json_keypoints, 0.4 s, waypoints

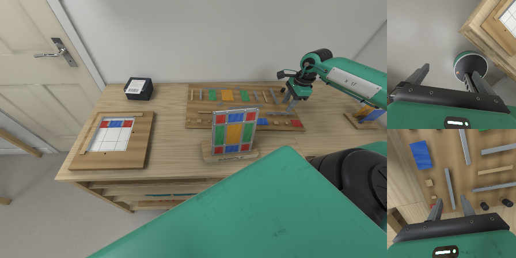R 369 -663 76, 0 0 -100, 87 -50 0, 45. L 384 401 274, 0 0 -100, 0 -100 0, 110. Base. Head -28 52. Camera 119 -36 549, 54 -29 -79, -47 -88 0
{"right": {"points": [369.4, -663.1, 195.9, 341.0, -646.7, 76.0, 397.2, -679.0, 75.8]}, "left": {"points": [384.0, 400.6, 394.3, 383.7, 335.5, 274.3, 383.7, 465.5, 274.2]}, "base": [0.0, 0.0, 0.000], "head": [-0.489, 0.904]}

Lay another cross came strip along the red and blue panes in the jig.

{"right": {"points": [370.8, -656.7, 150.5, 353.3, -646.6, 30.5, 387.8, -666.5, 30.4]}, "left": {"points": [383.7, 400.7, 394.3, 383.5, 335.5, 274.4, 383.6, 465.5, 274.3]}}
